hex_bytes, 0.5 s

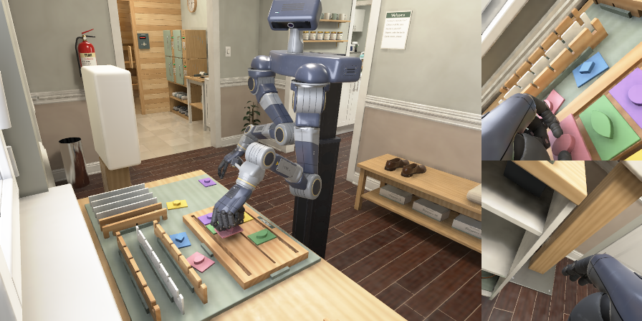R -38 662 1454, 0 100 0, -94 0 -33, 96, tips 15 -12 123, 21 106 124, 4 106 125, -13 107 122, -28 104 102. L -30 531 776, 6 99 -9, 83 0 55, 8, tips 18 -29 107, 18 -62 108, 7 -44 67, -10 -41 60, -21 -40 55. Base. Camera 1448, 0 37 93, 100 -1 0

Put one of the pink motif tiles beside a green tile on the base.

8008008008008008000008008008008008008008008008008008008008008008007F17F289080E7F77E4F26800800800800800800800800800800800800800800800800800800
